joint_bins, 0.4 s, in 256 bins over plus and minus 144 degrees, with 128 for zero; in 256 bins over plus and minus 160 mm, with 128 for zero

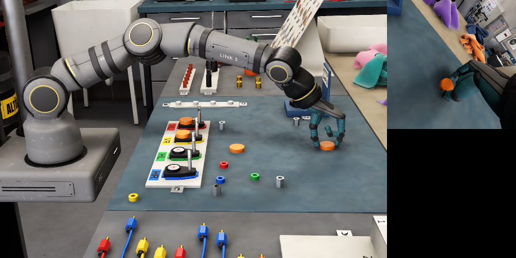R joints -13 60 -41 52 55 45 -34, 703 -21 13, 0 0 -100, 100 10 0, 19, tips 13 17 105, 13 61 106, 5 37 62. Torso joints 471. Base. Camera 504 -1091 469, -9 93 -37, 100 8 -4

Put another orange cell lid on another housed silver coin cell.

128 127 127 126 127 130 129 8 129 134 126 129 122 126 128 128 124 128 128 128 128
